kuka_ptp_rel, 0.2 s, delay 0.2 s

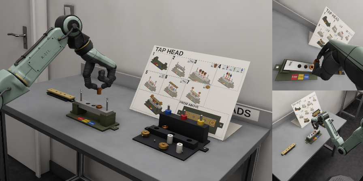R joints 3 11 121 -8 -96 10, 596 -34 128, 0 0 -100, 96 -29 0, 7, tips 22 37 129, 24 72 132, 8 54 76, -13 51 68. Torso joints 676. Camera -70 -858 453, 69 66 -29, 71 -71 6

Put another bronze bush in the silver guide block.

PTP_REL {A1 -0.21, A2 -1.26, A3 -0.89, A4 0.87, A5 2.22, A6 -1.12}
GRIP(0.0)
